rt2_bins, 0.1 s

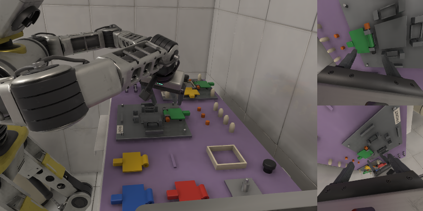R 487 -70 160, 12 57 -82, -92 37 12, 98. L 517 72 80, 32 0 -95, -84 47 -28, 75. Base. Camera 378 -732 461, 13 89 -44, 99 -13 3

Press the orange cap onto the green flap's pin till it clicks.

0 118 113 129 118 141 108 8 128 124 128 134 137 104 13 128 128 128
